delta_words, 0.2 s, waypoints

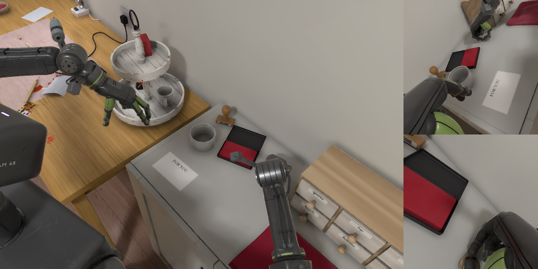R 202 822 515, -3 100 4, 50 -2 87, 0, tips 17 35 106, 19 54 108, 6 43 69, -9 41 61, -21 40 56. L -219 661 610, 2 98 -18, -100 0 -9, 96, tips 15 13 123, 24 -106 124, 7 -106 125, -10 -40 66, -21 -39 60. Camera 1667, 0 76 65, 100 0 0

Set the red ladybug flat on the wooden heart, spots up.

R left 1 down 2 ccw 1t500501499i500498499m500500501r500500500l501500500 L right 0 tipaway 0t500500500i500501500m500499500r500500499l499500500
